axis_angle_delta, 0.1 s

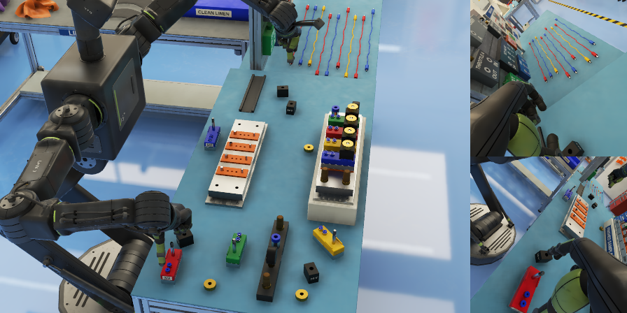R 338 -427 96, 1 0 -100, -4 100 0, 96, tips 15 -11 123, 24 104 125, 7 105 126, -10 40 66, -21 39 59. L 508 387 131, 0 3 -100, -3 -100 -3, 24, tips 17 -20 106, 16 -74 107, 7 -44 74, -10 -40 66, -21 -39 60. Base. Camera 722 -1368 1122, -18 77 -62, 98 21 -3

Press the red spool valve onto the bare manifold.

right position: 0.1 0.0 -0.3; rotation: -0.54 0.66 0.53 0.1; thumb: 0.0 -0.1 0.0; index: 0.0 0.1 0.0; middle: 0.0 0.0 0.0; ring: 0.0 0.0 0.0; little: 0.0 0.0 0.0
left position: 0.0 0.0 0.0; thumb: 0.0 0.0 0.0; index: 0.0 0.0 0.0; middle: 0.0 0.0 -0.1; ring: 0.0 0.0 0.0; little: 0.0 0.0 -0.1
base: 0.0 0.0 0.0
